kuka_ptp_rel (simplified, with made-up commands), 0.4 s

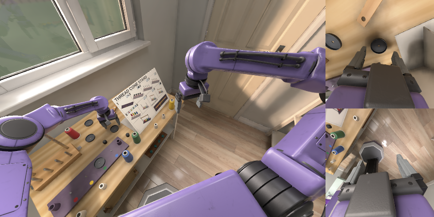R joints 157 56 44 122 -22 -104 84, 390 -230 342, 0 0 -100, 0 -100 0, 94. L joints 104 12 34 62 -28 -64 48, 616 177 60, 0 0 -100, 5 -100 0, 76. Torso joints 742. Base. Camera 124 -25 695, 62 -20 -76, -31 -95 0

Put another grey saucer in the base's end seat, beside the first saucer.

R: PTP_REL {A1 -0.06, A2 -0.04, A3 0.01, A4 -0.03, A5 -0.03, A6 0.05, A7 -0.02}
L: PTP_REL {A1 -1.67, A2 0.21, A3 0.55, A4 -0.99, A5 -1.11, A6 0.46, A7 -0.75}
